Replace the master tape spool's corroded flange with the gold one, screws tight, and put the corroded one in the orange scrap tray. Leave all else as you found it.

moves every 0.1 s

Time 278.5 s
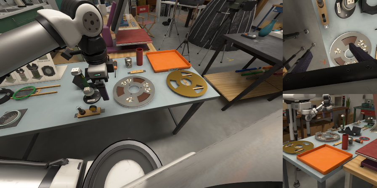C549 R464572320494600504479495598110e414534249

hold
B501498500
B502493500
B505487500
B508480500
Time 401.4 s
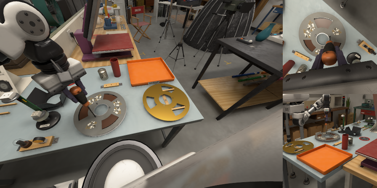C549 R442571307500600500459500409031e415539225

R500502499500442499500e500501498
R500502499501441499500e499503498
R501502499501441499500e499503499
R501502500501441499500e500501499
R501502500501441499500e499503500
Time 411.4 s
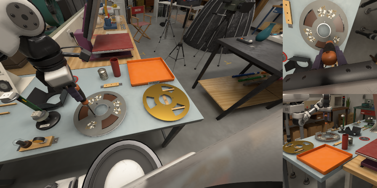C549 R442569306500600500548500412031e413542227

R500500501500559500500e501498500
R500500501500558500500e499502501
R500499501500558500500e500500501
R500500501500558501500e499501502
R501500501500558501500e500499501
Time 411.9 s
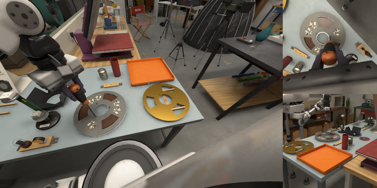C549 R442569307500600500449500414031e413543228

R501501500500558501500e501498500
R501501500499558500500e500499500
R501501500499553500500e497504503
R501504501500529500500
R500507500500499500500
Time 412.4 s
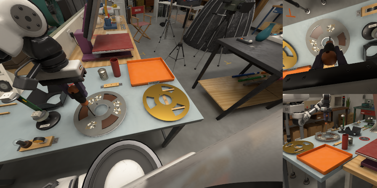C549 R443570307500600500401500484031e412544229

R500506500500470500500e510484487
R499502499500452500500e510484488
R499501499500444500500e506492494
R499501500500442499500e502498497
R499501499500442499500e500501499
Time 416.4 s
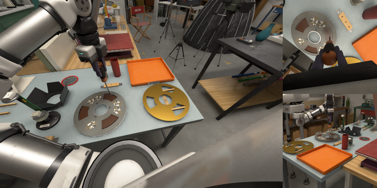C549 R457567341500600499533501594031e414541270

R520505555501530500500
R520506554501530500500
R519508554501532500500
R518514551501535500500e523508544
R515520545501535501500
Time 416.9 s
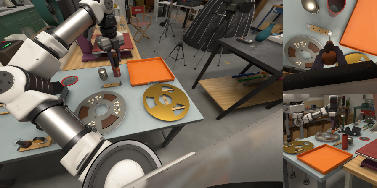C549 R466570366500600499574500567031e425545296

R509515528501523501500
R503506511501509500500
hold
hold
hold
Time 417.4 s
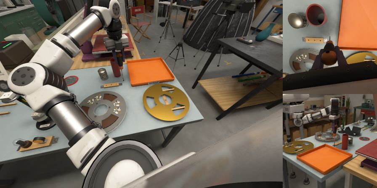C549 R469575376500600500589500545031e428547302

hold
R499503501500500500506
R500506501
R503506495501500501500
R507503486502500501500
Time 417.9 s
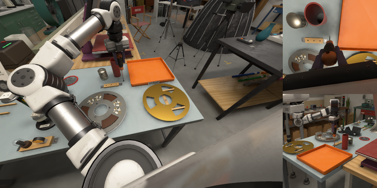C549 R470577375499600501589500545031e427547301

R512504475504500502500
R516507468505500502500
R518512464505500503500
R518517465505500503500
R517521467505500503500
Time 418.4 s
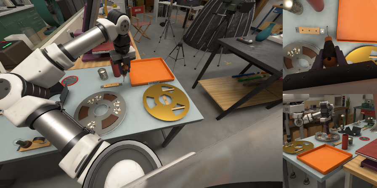C549 R478583358494599511589500545032e420548292

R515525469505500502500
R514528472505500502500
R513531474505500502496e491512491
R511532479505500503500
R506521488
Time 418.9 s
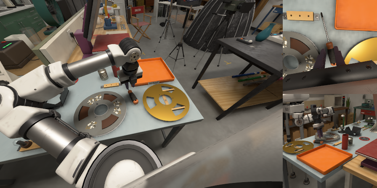C549 R485598345489597520589500545023e416552286

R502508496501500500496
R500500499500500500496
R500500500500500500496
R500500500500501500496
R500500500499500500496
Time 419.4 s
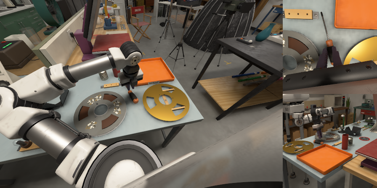C549 R485599345490597520589500545013e415553285

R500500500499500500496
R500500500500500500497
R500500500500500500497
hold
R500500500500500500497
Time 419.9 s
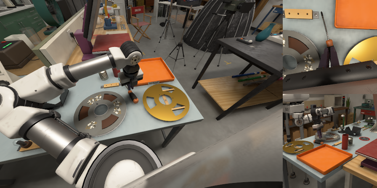C549 R485599345490597520589500545006e415552285

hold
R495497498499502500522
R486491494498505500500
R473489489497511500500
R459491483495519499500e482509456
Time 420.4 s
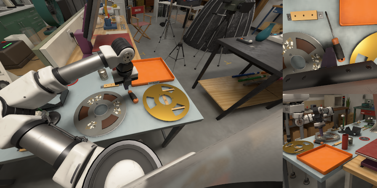C549 R477596342492598518594501535000e412554280

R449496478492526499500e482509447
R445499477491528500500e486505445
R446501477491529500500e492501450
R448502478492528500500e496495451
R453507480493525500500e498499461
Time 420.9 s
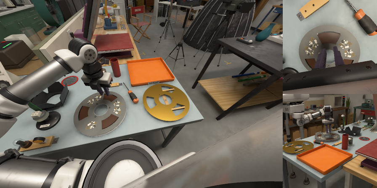C549 R453595331499600507600502491022e406556253

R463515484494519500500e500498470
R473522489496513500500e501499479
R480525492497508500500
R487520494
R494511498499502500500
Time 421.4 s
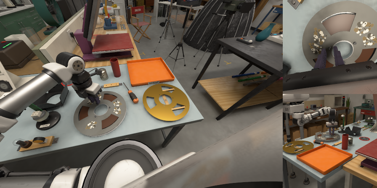C549 R439606325501600500595499470022e406558242

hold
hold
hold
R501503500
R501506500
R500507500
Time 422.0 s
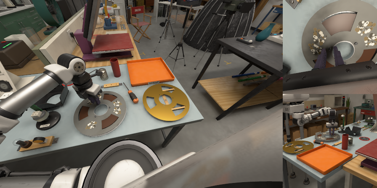C549 R439607325500600500595500469022e405559243

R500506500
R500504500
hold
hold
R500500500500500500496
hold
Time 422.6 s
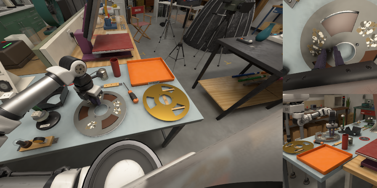C549 R439609326500600499595500469022e405559243

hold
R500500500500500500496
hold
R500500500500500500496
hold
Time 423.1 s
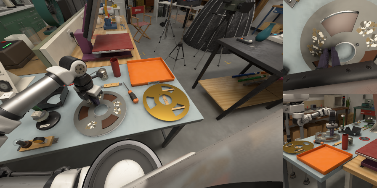C549 R439609326500600499595499469010e405559243

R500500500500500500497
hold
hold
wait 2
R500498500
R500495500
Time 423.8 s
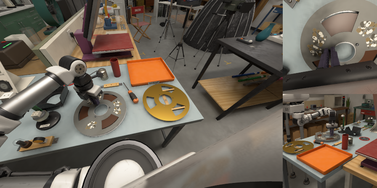C549 R439608325500600499595499469008e405559243

R500492500
R502490500
R510488502501500500500
R521487505502500500500
R536488509506500502500
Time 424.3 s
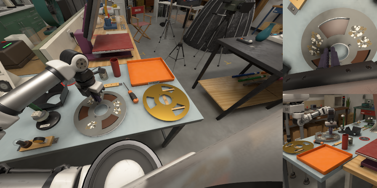C549 R443603326500600501595500469008e406556245

R548490512511500503500
R555492514515500503500
R555493514515500503500
R556495514513500502500
R557496514510500500500
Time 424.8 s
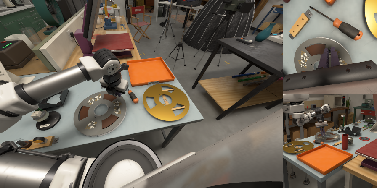C549 R469599333494597523595512470008e409548257

R558498512506501497500
R557499511502501495500e514498554
R557501510497500496500e518506565
R557504509492500497500e527501568
R557506507487500498500e534503569
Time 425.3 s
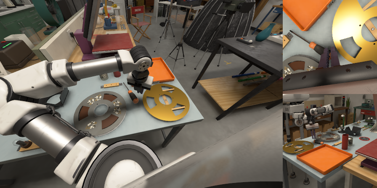C549 R502599339499598520595507470008e418545285

R556506507485500499500e540510569
R553508506485500499500e542510560
R548511506488501499500e541505547
R538514505493500500500e532504533
R528516504497500500500
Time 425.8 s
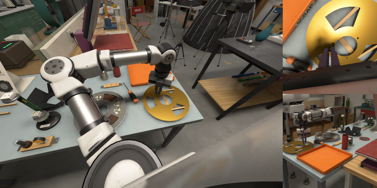C549 R525605342499600500595501469008e438548313

R515511503
hold
hold
hold
R500503501
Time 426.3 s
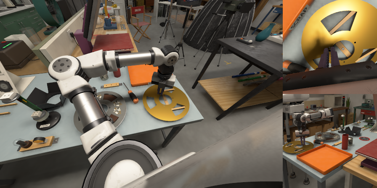C549 R528607342500600500595500469008e441549316

R499505502
R499506501
R500505501
R500503500
hold
